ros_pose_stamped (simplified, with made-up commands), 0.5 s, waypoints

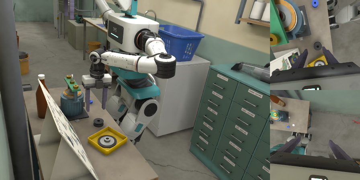R 340 -278 1206, 0 0 -100, 0 -100 0, 128. L 357 297 868, 0 0 -100, -100 6 0, 67. Base. Camera 699 1192 1432, -47 -77 -43, -87 48 11
right_pose: {position: {x: 0.3398, y: -0.2782, z: 1.2057}, orientation: {x: -1.000, y: 0.001, z: 0.000, w: 0.001}}
right_gripper: {position: 0.1280}
left_pose: {position: {x: 0.3571, y: 0.2967, z: 0.8680}, orientation: {x: -0.687, y: 0.727, z: -0.001, w: 0.000}}
left_gripper: {position: 0.0668}
base: {forward: 0.0000, left: 0.0000, turn_left: 0.000}

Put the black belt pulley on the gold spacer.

right_pose: {position: {x: 0.3400, y: -0.2781, z: 1.2055}, orientation: {x: -1.000, y: 0.001, z: 0.000, w: 0.000}}
left_pose: {position: {x: 0.3440, y: 0.3039, z: 0.8130}, orientation: {x: -0.710, y: 0.705, z: -0.001, w: 0.000}}
base: {forward: -0.0003, left: 0.0000, turn_left: 0.000}
